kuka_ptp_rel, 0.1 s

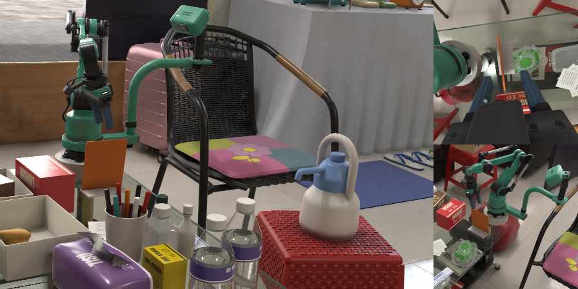R joints 22 -34 93 15 98 -115, 166 -19 629, -4 29 -96, 100 7 -2, 42. Camera 1726 -740 1086, -80 54 -28, 54 84 9

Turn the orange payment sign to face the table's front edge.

PTP_REL {A1 0.25, A2 1.93, A3 2.95, A4 -0.03, A5 1.77, A6 1.73}
